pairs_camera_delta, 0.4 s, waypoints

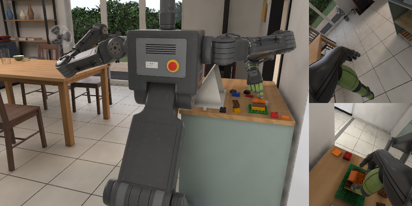R 562 -41 1318, 29 93 20, -33 30 -90, 33, tips 15 14 124, 15 79 125, 6 44 70, -10 41 60, -22 40 56. L -251 -248 1530, 0 95 31, -32 29 -90, 96, tips 15 12 123, 21 -106 124, 4 -106 125, -13 -107 122, -28 -104 102. Base. Camera 1265, 0 -95 -31

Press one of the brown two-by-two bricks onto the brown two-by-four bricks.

R: position x=-29 y=-37 z=-2 rotation rx=+2.3 ry=+23.7 rz=+12.1 grip=-1 thumb thumb_x=+0 thumb_y=+0 thumb_z=+0 index index_x=+0 index_y=+0 index_z=+0 middle middle_x=+0 middle_y=+0 middle_z=+3 ring ring_x=+0 ring_y=-1 ring_z=+5 little little_x=+0 little_y=+0 little_z=+3 | L: position x=+0 y=+0 z=+0 | base forward=+0 left=+0 turn_left=+0.0
